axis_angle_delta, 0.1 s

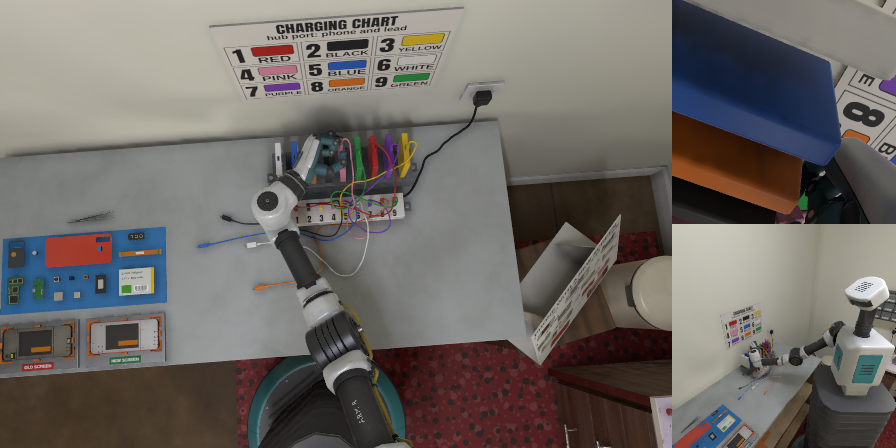R 548 -530 1001, -43 -86 -27, 87 -48 13, 0, tips 10 38 103, 19 56 109, 7 45 62, -10 43 56, -22 42 51. Base. Camera 283 -297 2091, 14 -10 -99, -63 -78 -1

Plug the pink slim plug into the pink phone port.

position: -0.2 0.1 -0.5; rotation: 0.46 0.67 0.58 1.0; thumb: 1.0 1.7 -0.9; index: 0.4 -2.0 -1.5; middle: 0.0 0.0 0.0; ring: 0.0 0.0 0.1; little: 0.0 0.0 0.0
base: 0.0 0.0 0.0
